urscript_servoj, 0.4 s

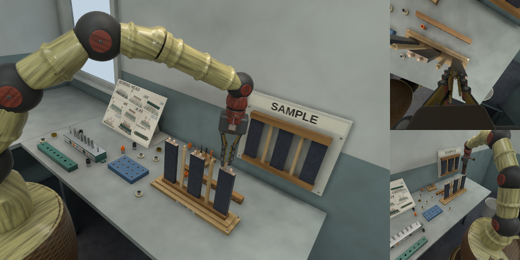R joints 44 30 18 66 0 66 -61, 534 -492 284, 0 0 -100, 29 -96 0, 9. Torso joints 250. Base. Camera -219 -688 812, 80 35 -48, 44 -89 9
servoj([0.7755, 0.5159, 0.3188, 1.1536, 0.0007, 1.1510, -1.0663])
rq_move(238)
set_torso([0.250])
set_base([0.000, 0.000, 0.0000])

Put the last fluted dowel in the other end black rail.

servoj([0.7760, 0.5221, 0.3267, 1.1569, 0.0009, 1.1332, -1.0668])
rq_move(242)
set_base([0.000, 0.000, 0.0001])
